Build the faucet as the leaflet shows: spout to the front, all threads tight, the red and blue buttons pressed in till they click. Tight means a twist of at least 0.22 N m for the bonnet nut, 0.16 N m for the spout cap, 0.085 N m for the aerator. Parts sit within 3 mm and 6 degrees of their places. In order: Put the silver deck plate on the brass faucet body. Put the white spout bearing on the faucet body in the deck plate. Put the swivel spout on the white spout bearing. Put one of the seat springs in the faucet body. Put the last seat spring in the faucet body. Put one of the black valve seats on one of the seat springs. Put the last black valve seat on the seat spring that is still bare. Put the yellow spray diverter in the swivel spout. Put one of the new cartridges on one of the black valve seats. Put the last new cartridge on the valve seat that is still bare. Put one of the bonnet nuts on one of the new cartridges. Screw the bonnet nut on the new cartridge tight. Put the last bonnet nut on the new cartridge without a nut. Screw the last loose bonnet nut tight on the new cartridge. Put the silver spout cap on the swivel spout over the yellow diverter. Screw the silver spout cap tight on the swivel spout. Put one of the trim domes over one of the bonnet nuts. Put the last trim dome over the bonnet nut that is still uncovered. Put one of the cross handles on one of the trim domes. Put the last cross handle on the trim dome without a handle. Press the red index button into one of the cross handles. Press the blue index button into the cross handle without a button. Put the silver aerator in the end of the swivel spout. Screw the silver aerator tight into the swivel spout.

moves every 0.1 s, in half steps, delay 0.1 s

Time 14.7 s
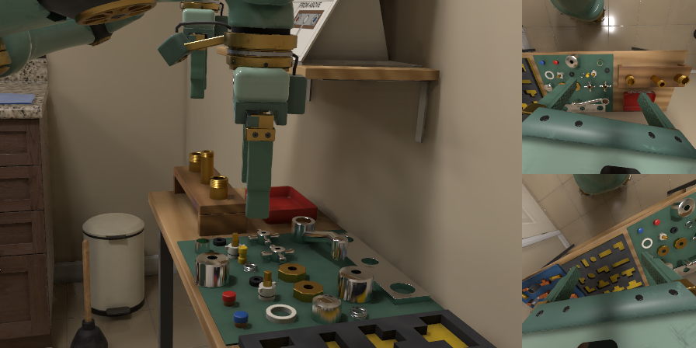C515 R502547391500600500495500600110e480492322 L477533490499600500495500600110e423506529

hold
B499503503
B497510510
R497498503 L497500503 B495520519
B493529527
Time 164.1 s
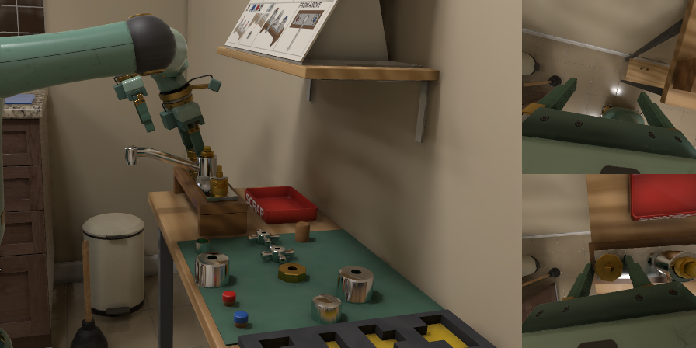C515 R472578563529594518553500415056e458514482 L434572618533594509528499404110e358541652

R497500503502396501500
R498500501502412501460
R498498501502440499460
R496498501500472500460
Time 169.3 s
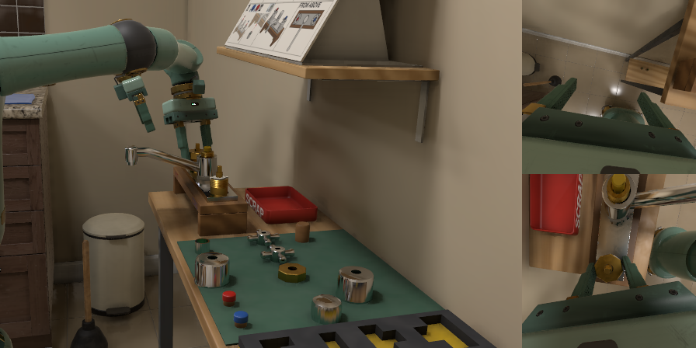C515 R472578561520594473420499440056e445517506 L434572618533594509528499404110e358541652

R502500499500452500500
R501498502500422500500
R501498504502396499500
R501498504502386501500e538496429
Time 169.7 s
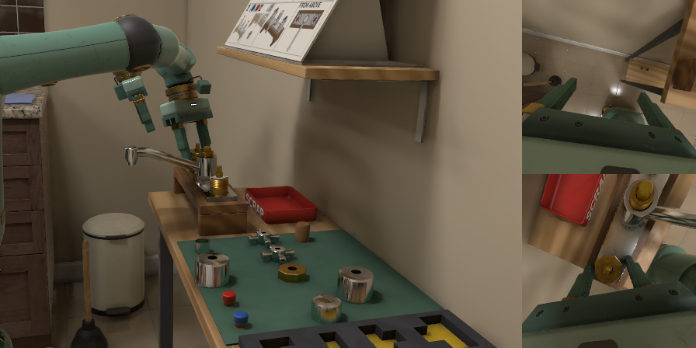C515 R472579561529594481448499415056e449514501 L434572618532594509528499404110e358541652

R499498502501384502500
R499500502500384500500
R497500505500384500500
R497500503501384502500
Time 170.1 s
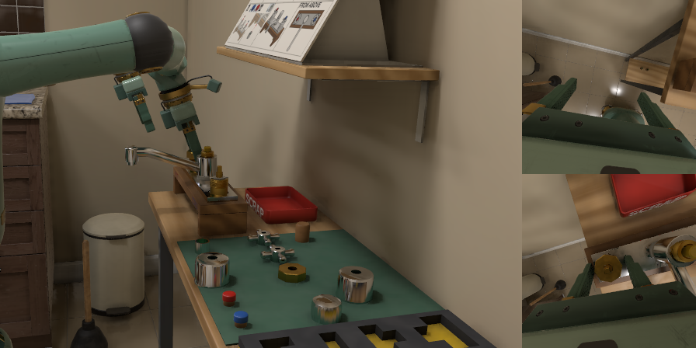C515 R472579562532594511534499406056e456514485 L434572618533594509528499404110e358541652

R496498501501386502500
R496498501502396501500
R496500501502412501460
R496500501502442499460
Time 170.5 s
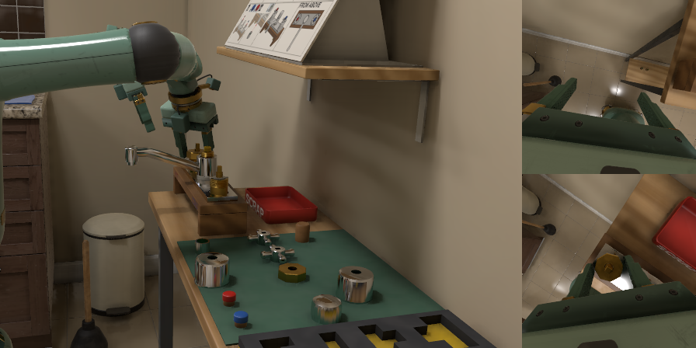C515 R471579563512594531593500464056e460517474 L434572618533594509528499404110e358541652

R500498500500474500460
R498498501500510500490
R500498500500546500490
R502498499500582500490
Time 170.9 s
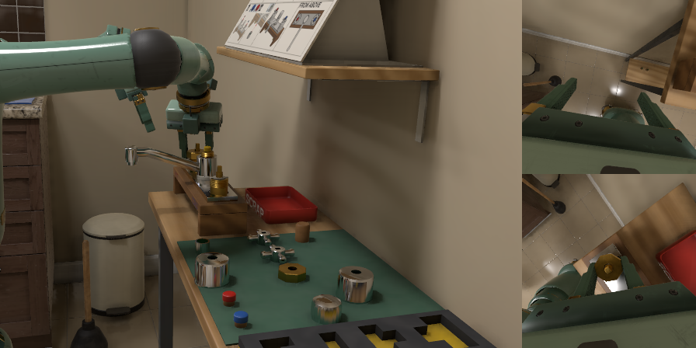C515 R471579563505594533599500486042e460519473 L434572618532594509528499404110e358541652

R501498498500608500500
R503498497498616501500
R503498497498618501500
R503498495499620498500
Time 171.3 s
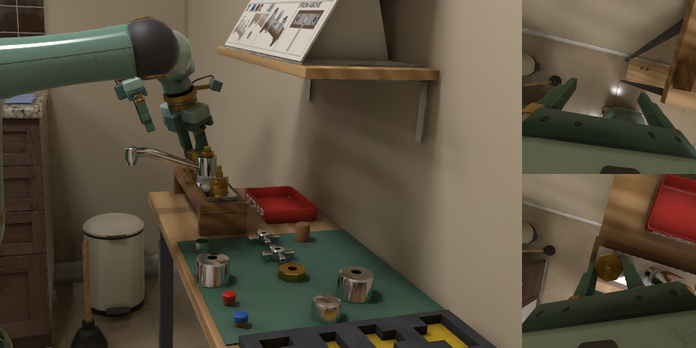C515 R472579563523594525572500431042e458515480 L434572618532594509528499404110e358541652

R503498495498620499500
R502498493498620499500
R500498494498616499500
R500498494498606499500
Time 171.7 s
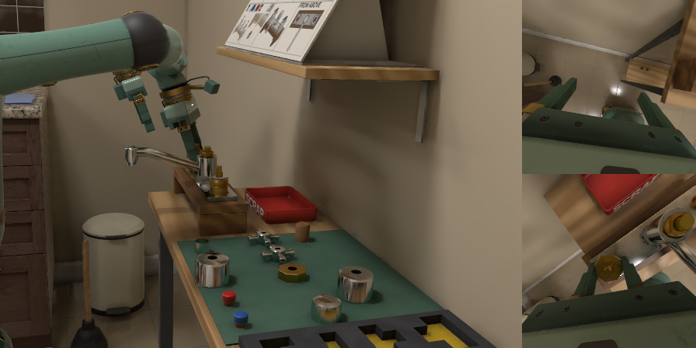C515 R472579562533594493479500402042e452513495 L434572618532594509528499404110e358541652

R498498494498590499500
R498498494498560499500
R499498496498532499500
R501498496500514500500
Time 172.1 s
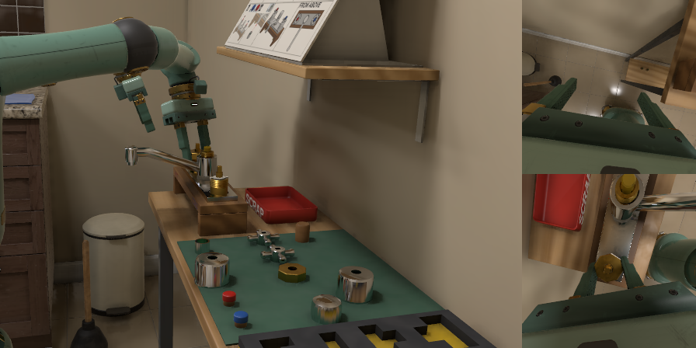C515 R472579562522594474424500435042e446516505 L434572618532594509528499404110e358541652

R501498496500504500500
hold
hold
R499498498
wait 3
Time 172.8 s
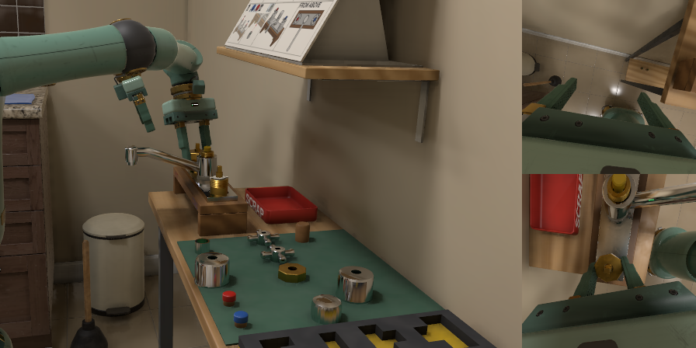C515 R472579561520594473420500440042e445516507 L434572618532594509528499404110e358541652

R499498498500500500514
hold
hold
hold
R499500498500490500500
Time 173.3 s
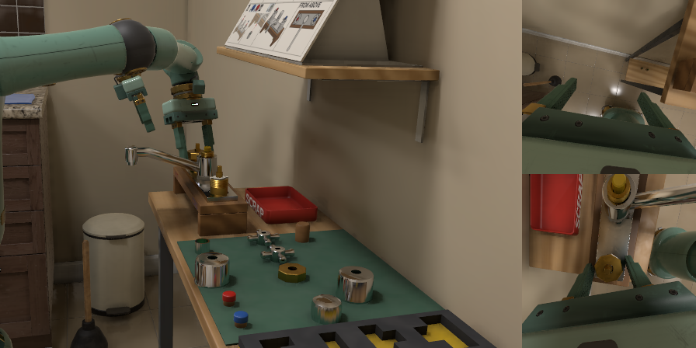C515 R472579561520594473420500440056e445516507 L434572618533594509528499404110e358541652

R501498498499468498500
R504496499499444498500
R502498501499418498500
R501498502500402500500
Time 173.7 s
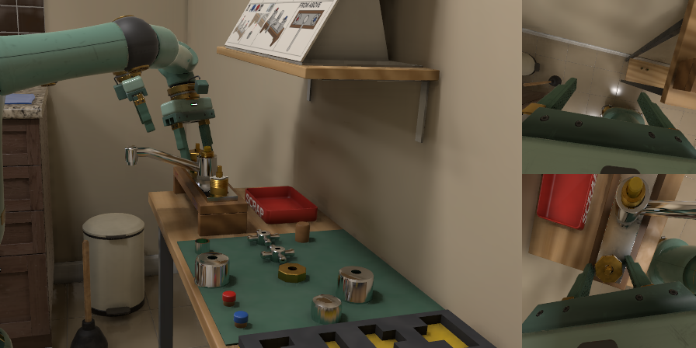C515 R472578561527594478436500423056e447515503 L434572618533594509528499404110e358541652

R499498502500398500500
R499498504500398500500
R499498504500398500500
R499500502498398501500
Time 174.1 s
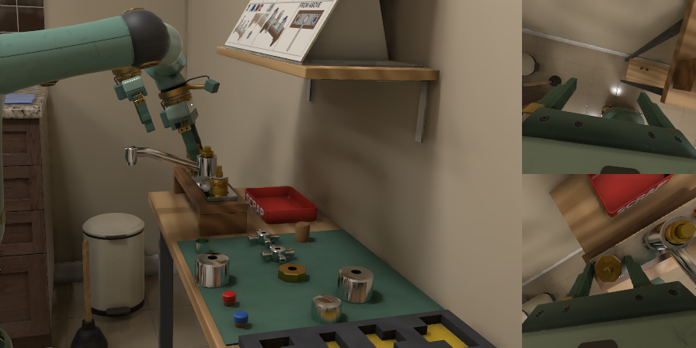C515 R473579562535594502509499400056e454512490 L434572618533594509528499404110e358541652

R496500501499398502500
R496500501501396502500
R496500501501396502500
R496498501500406500500
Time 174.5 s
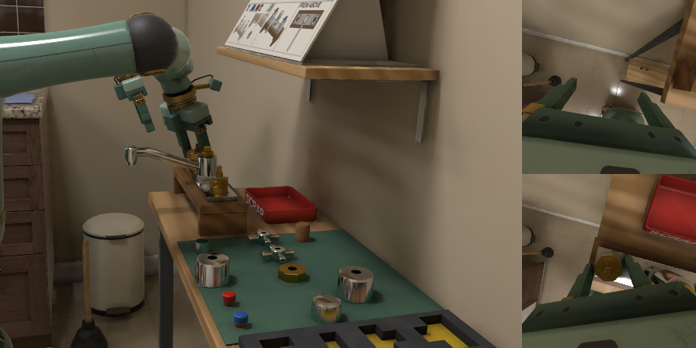C515 R472579563523594526577499437056e459514478 L434572618533594509528499404110e358541652

R496498501500424500500
R498500501500446500460
R500500500501474502460
R500498500501494502460
